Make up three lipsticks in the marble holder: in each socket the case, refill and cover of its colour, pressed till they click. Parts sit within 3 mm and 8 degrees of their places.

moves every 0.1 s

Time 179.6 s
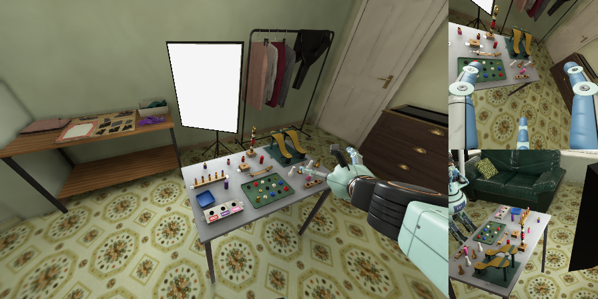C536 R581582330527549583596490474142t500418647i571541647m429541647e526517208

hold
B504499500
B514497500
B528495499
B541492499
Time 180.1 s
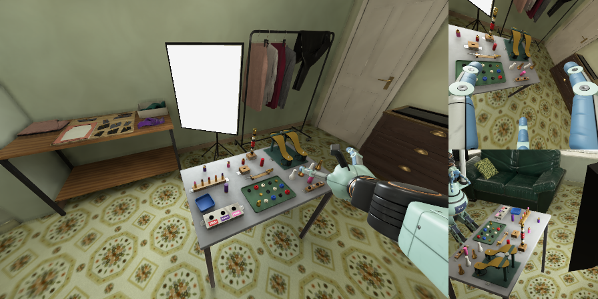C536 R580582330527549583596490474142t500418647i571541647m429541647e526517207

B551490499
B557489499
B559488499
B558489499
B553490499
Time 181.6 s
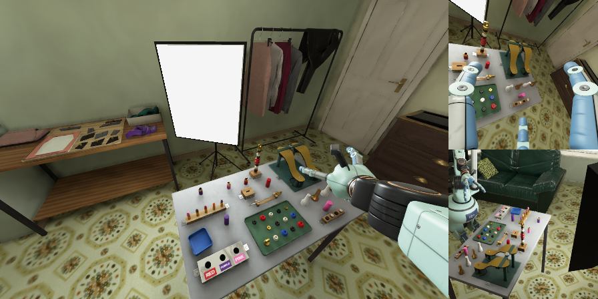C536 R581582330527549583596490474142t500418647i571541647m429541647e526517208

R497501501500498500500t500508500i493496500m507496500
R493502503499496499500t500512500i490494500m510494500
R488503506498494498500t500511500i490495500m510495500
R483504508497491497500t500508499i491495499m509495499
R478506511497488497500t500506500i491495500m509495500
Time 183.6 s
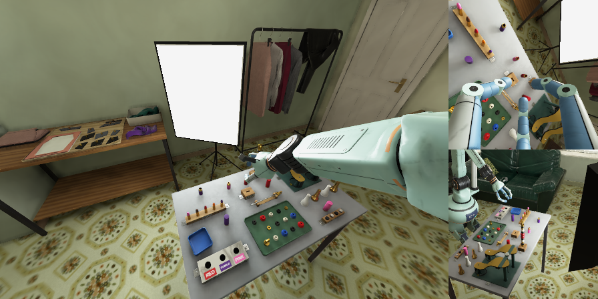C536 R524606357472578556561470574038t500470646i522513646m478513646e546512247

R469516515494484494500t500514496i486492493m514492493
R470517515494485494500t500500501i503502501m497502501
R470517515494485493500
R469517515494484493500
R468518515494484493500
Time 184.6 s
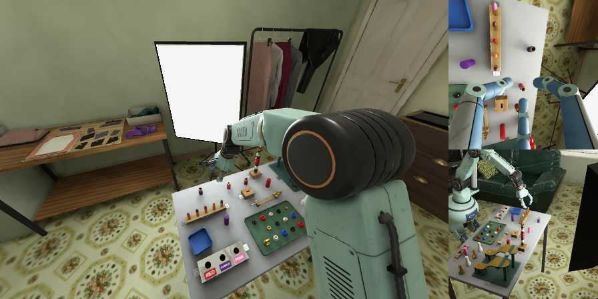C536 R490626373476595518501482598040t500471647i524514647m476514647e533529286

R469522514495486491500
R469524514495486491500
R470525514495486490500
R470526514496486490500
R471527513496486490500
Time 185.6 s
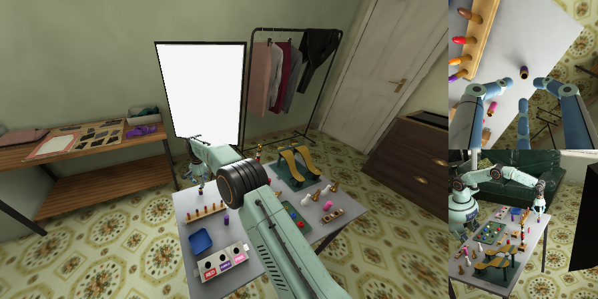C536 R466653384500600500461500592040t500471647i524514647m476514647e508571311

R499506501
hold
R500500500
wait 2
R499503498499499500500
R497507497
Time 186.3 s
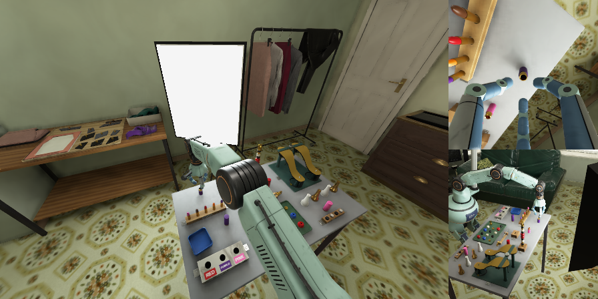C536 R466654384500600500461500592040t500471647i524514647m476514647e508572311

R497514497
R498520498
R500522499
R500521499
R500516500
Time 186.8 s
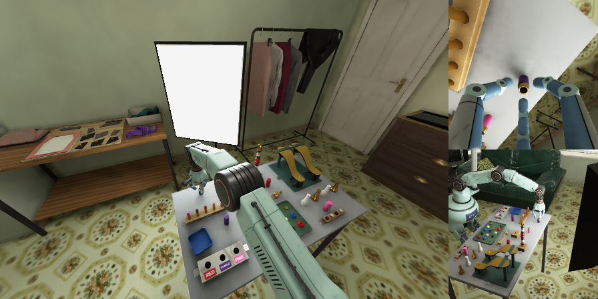C536 R465664383500600499461501592040t500471647i524514647m476514647e507576312

R500510500
R500506500
hold
hold
hold
hold
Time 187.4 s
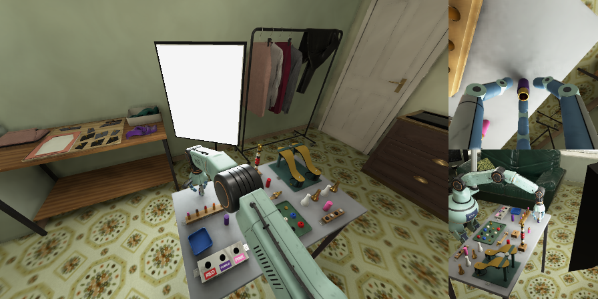C536 R465667383500600500461500592040t500471647i524514647m476514647e506577313

Rt500513500i490494500m510494500
hold
Rt500507499i495497499m505497499
Rt500505498i493496497m507496497
Rt500508496i490494495m510494495
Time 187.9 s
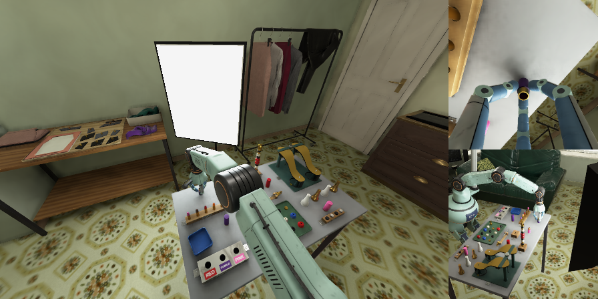C536 R465667383500600500461500592019t500483646i515509646m485509646e506577313

Rt500510496i488493495m512493495
hold
Rt500508497
hold
hold
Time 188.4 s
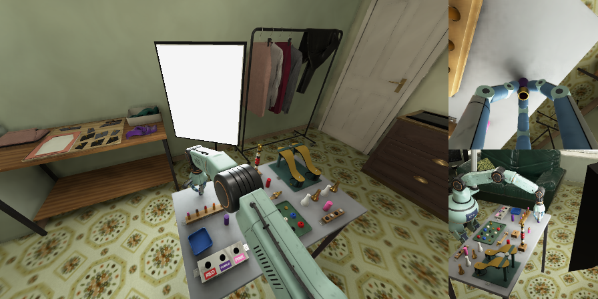C536 R465667383500600500461500592016t500484646i514508646m486508646e506577313

R500495500
R500489500
R501479498
R502471495
R506466485
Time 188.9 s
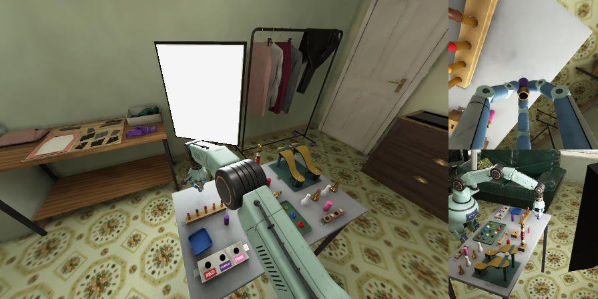C536 R465657381500600500461500592016t500484646i514508646m486508646e507572311

R510466474
R515471463
R517479455
R519487451
R519493450
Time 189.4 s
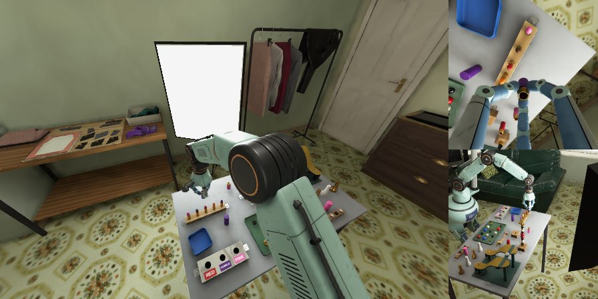C536 R474646359500600500461499592016t500484646i514508646m486508646e515544297

R520498449
R520502449
R519505450
R520507449
R520509450
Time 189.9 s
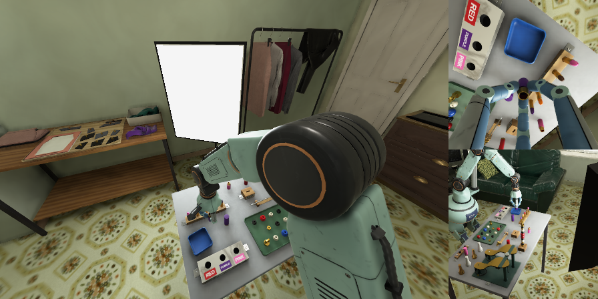C536 R485648331500600500461500592016t500484646i514508646m486508646e523528282

R520511450
R518513452
R518515454
R515515461
R512514469
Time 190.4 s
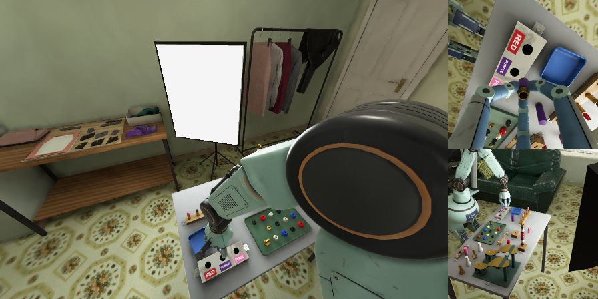C536 R494656307500600500461500592016t500484646i514508646m486508646e528522272

R507511480
R503507490
R501504497
R501502499
R501501500
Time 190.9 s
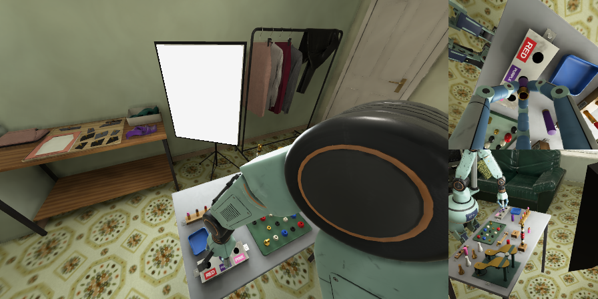C536 R495659303500600500461500592016t500484646i514508646m486508646e527522272

hold
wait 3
R500503501
R501506502
R501507501
R501506500
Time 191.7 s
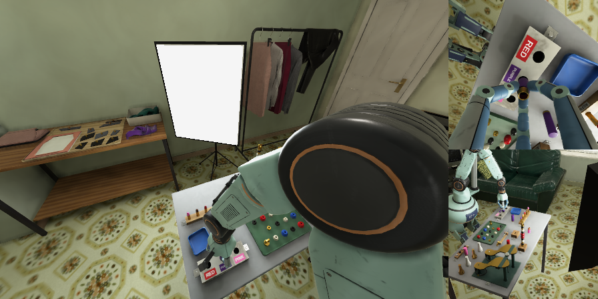C536 R496661303500600500461500592016t500484646i514508646m486508646e526523274

R501506501
R501507502
R501506501
R500504500
R500502500
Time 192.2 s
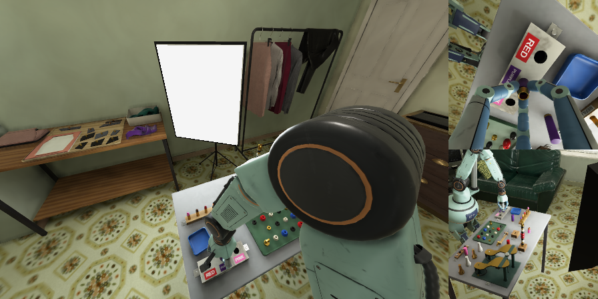C536 R496664304500600500461500592016t500484646i514508646m486508646e525525276

hold
hold
R500504500
R500507500
R500506500
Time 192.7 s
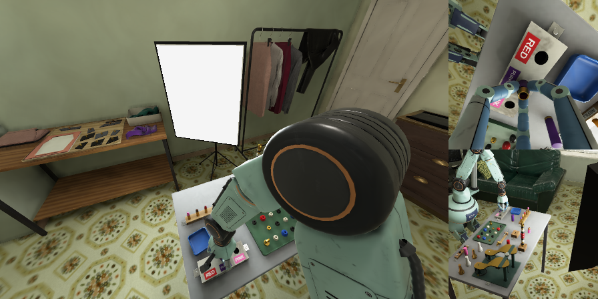C536 R496666304500600500461500592016t500484646i514508646m486508646e524526277

R500504500
R500503500i489495495m510493495
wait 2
R500501500t500506497i492496496m507495496
R500500500t500502499i497499499m503498499
Rt500499500i501501500m499501500
Rt500497500i503502500m497502500
R500500500t500495500i504502500m496502500
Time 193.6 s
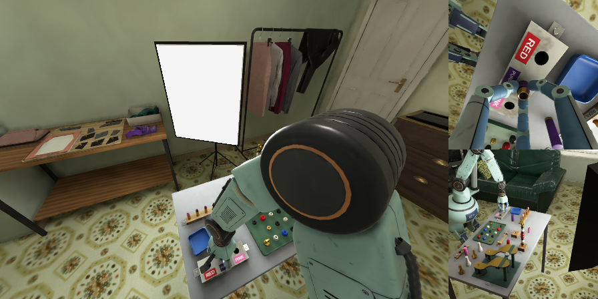C536 R496666304500600500461500592020t500482646i516509646m484509646e523526278

Rt500488500i510506500m490506500
R500498500t500491500i508505500m492505500
hold
R500498500
hold
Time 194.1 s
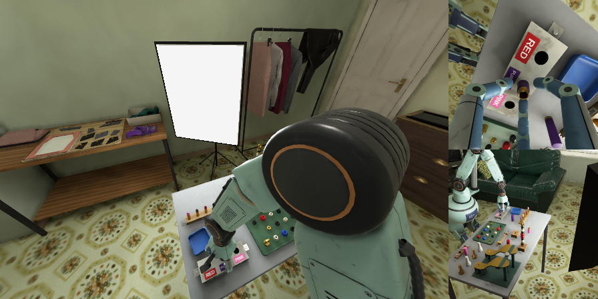C536 R496665304500600500461500592041t500472646i524514646m475514646e524526277

hold
hold
R500495500
R500489500
R502483506
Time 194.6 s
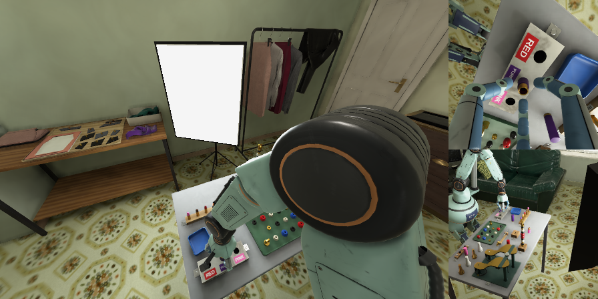C536 R496662304500600500461500592041t500472646i525514646m475514646e525524276

R505479514500499500500
R510481527500497500500
R513485538500496500500
R516489545500496500500
R517493548501495500500
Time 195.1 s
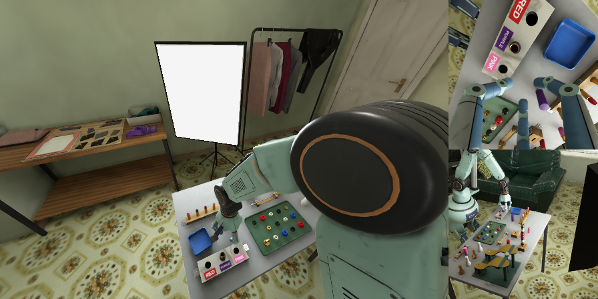C536 R503653322499600499455500589041t500472646i525514646m475514646e531523276

R517496549501494500500
R518497551501493499500
R518498551500492499500
R518500551500491500500
R518501550501491500500
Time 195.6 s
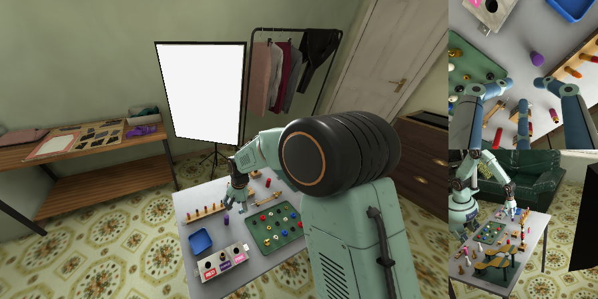C536 R513652350499600499442500582041t500472646i525514646m475514646e533530289

R518502549501491500500
R518502550501491499500
R518503551501491499500
R518504551501492500500
R518506550501494500500
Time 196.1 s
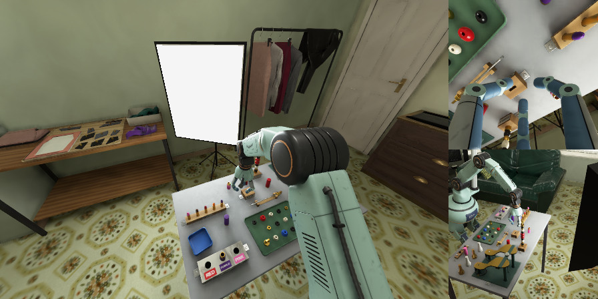C536 R523654377500600499430500571041t500472646i525514646m475514646e535544304

R517507548501495500500
R516507546501496500500
R514508540501497500500
R511509532501497500500
R507507520
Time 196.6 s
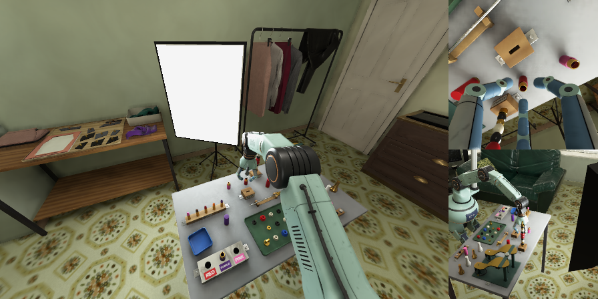C536 R530658398500600499425500566041t500472646i525514646m475514646e539564318

R504505510
R501503505
R500502502
hold
hold
hold
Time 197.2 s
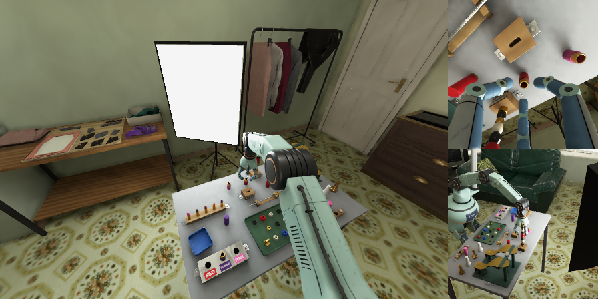C536 R531659400500600500425500566041t500472646i525514646m475514646e539568319

R499505501
R499511502
R499515502
R499517500
R500514500
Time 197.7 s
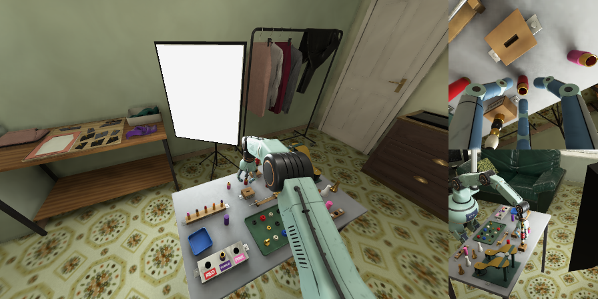C536 R531666401500600500425500566041t500472646i525514646m475514646e539571321

R500510500
R500506500
hold
hold
R500500500
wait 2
Rt500511500i491494500m509495500
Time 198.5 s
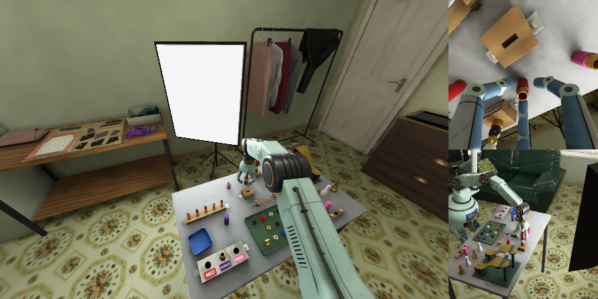C536 R531668401500600500425500566041t500472646i525514646m475514646e539573321

hold
Rt500511500i490494500m510494500
Rt500505500i496498500m504498500
Ri496498500m504498500
Rt500502498i497498498m503498498
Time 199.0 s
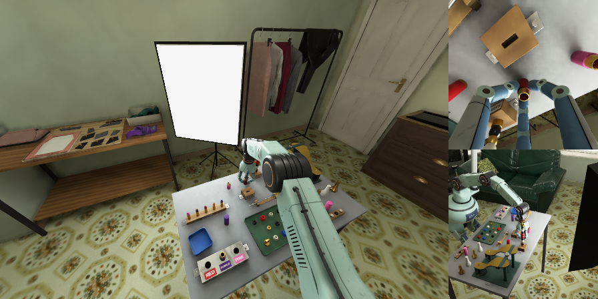C536 R531668401500600500425500566019t500484647i515509647m484509647e539573321

Rt500505497i493496496m507496496
Rt500508496i490494494m510494494
hold
hold
R500495500
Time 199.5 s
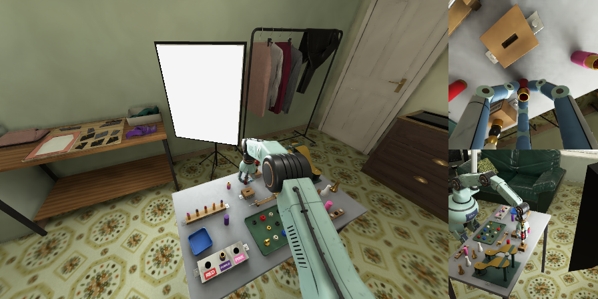C536 R531668401500600500425500566017t500484646i514508646m485508646e539573321

R500489499
R497481493m509495496
R494476486
R489474476
R484476466
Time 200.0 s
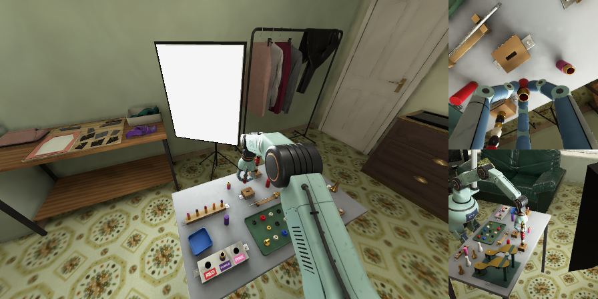C536 R527656393500600501425499566017t500484646i514508646m485508646e538561316

R480481459
R479485455
R478488452
R478491451
R477494451
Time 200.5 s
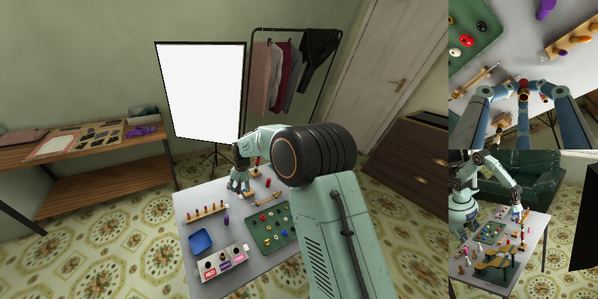C536 R515650367500600501425499566017t500484646i514508646m485508646e534540300

R477495451
R477497451
R476499450
R477500450
R477501451
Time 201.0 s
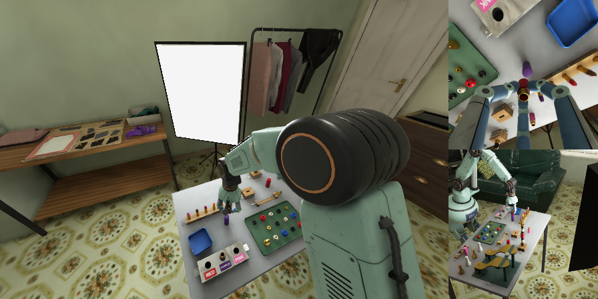C536 R502649341500600501425500566017t500484646i514508646m485508646e530528285

R477502451
R477504451
R477506451
R477507451
R478509452
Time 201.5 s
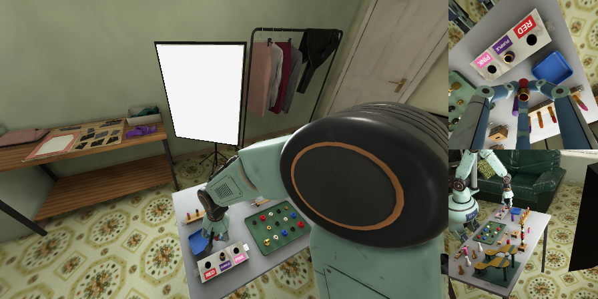C536 R490652314500600501425500566017t500484646i514508646m485508646e527523274

R479511455
R483513463
R487514471
R492513482
R496509492
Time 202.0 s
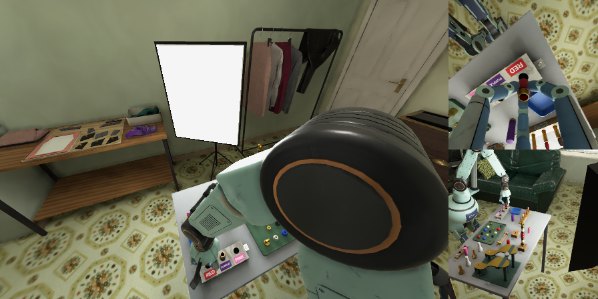C536 R482659298500600500425500566017t500484646i514508646m485508646e521523272

R499505497
R500502499
hold
hold
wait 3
R500505500
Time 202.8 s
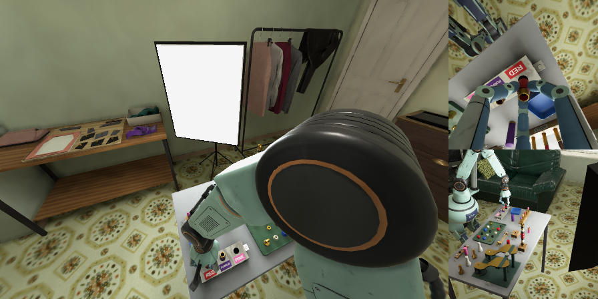C536 R482660298500600500425500566017t500484646i514508646m485508646e521524272

R500509499
R500509500
R501507501
R501506502
R500504501
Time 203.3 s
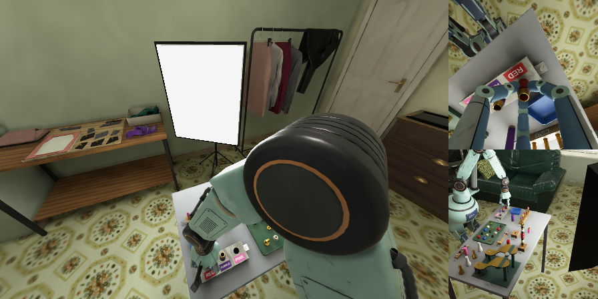C536 R482664298500600500425500566017t500484646i514508646m485508646e518526275

R500502500
R500501500
hold
hold
R500503500
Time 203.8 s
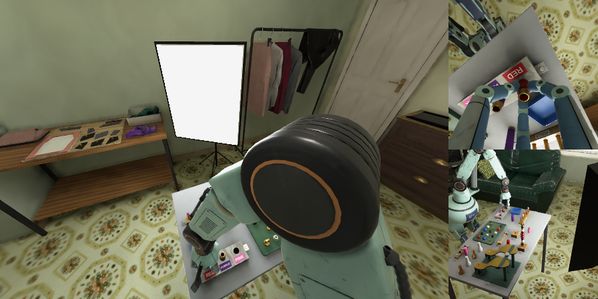C536 R482665298500600500425500566017t500484646i514508646m485508646e518527275

R500506499
R500507499
R500505500i492494496m509495495
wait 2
Rt500504498i496497498m504497498
R500501500t500501500i499500500m500500501
Rt500498500i502501500m498501500
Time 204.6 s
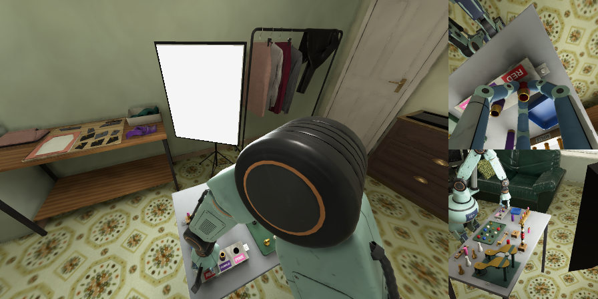C536 R482667298500600500425500566018t500484646i515508646m485509646e516528276

Rt500496500i503502500m497502500
R500500500t500489500i509505500m491505500
R500499500t500489500i509506500m491505500
R500498500i506504501m494504501
R500498500
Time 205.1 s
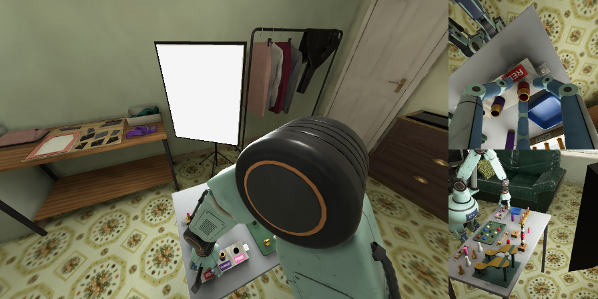C536 R482666298500600500425500566040t500472646i524514646m476514646e516528276

R500498500t500500501
R500498500t500500501
hold
hold
hold
R500495500
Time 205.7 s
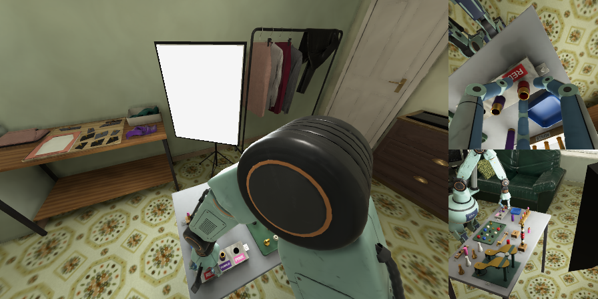C536 R482666298500600500425500566041t500471647i525514647m475514647e517527276

R500490501
R501484504
R502480510
R505482522500502500500
R508487534500503500500
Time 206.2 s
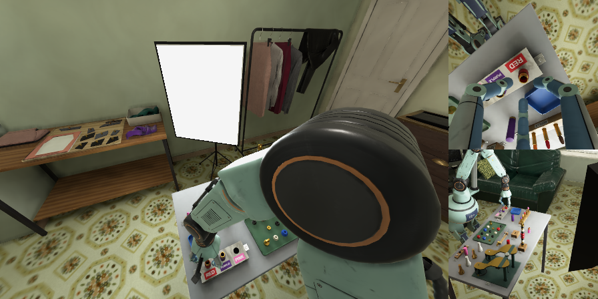C536 R483658303500600500426500567041t500471647i525514647m475514647e522524273

R510490543500505500500
R511492548500506499500
R511494550500507499500
R511495551501508500500
R512496551501509500500
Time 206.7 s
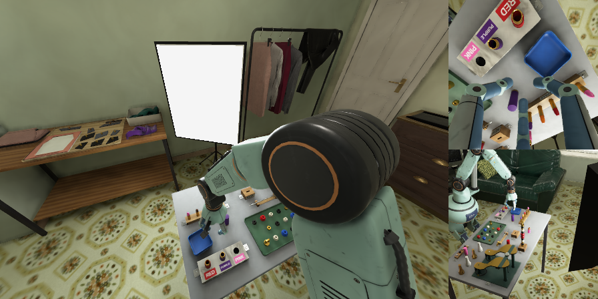C536 R489653328500600499435500576041t500471647i525514647m475514647e525528281

R512496551501510500500
R511497551501512500500
R511499551501512500500
R512500551501511500500
R512501551501510499500
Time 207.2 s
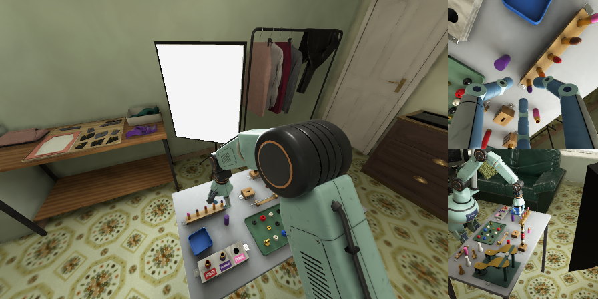C536 R496652356499600500452500587041t500471647i525514647m475514647e526537294

R512502551500509499500
R511503551500508500500
R511505550501507500500
R511508547501506500500
R509511540501504500500
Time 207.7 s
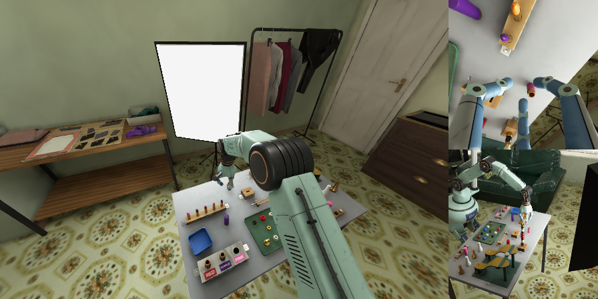C536 R502654384500600499465501594041t500471647i525514647m475514647e526555310

R507512530501503500500
R504511518
R501509508501501500500
R500505502
R500501501
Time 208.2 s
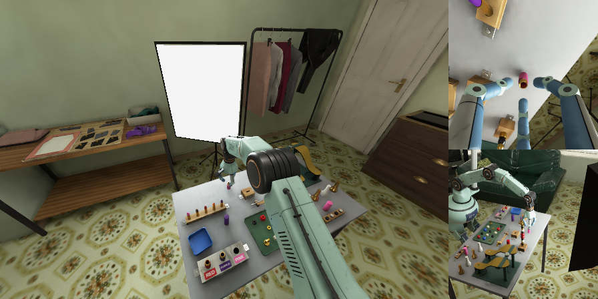C536 R504659393500600499468501595041t500471647i525514647m475514647e527565316

hold
R500500500
hold
R500500500
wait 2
R500505500
R501511500
R501515500
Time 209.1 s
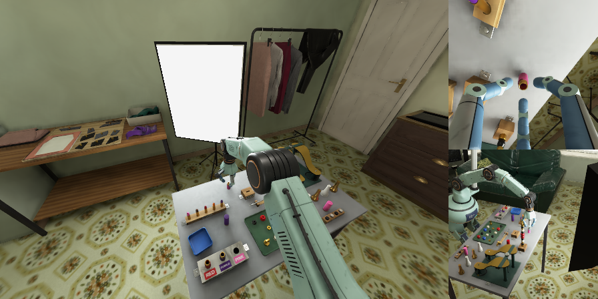C536 R505661393500600500468500595041t500471647i525514647m475514647e527566316

R500517500
R500514500
R500509500
R500506500
hold
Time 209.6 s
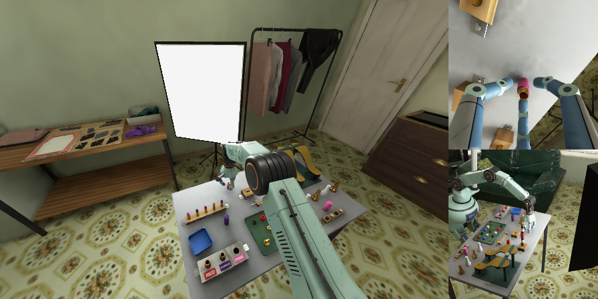C536 R505668393500600500468500595041t500471647i525514647m475514647e526569318

R500501500
hold
hold
Rt500513500i489494500m510494500
hold
Rt500507499i494497499m506497499
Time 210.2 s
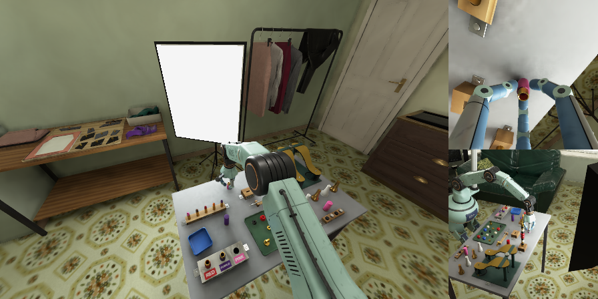C536 R505668393500600500468500595021t500482647i516509647m483510647e526569318

Rt500505498i493496497m507496497
Rt500508496i490494495m510494495
Rt500510497i488493495m512493495
hold
Rt500508497
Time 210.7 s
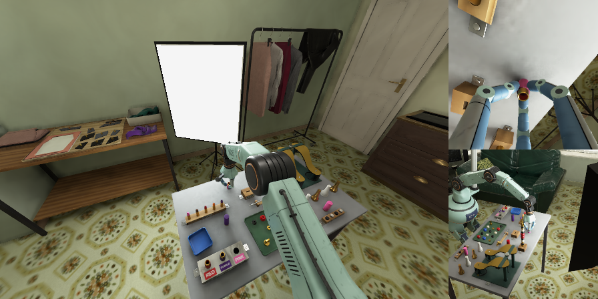C536 R505668393500600500468500595017t500484647i514508646m486509646e526569318

Rt500508496
hold
hold
R500495500
R500490499
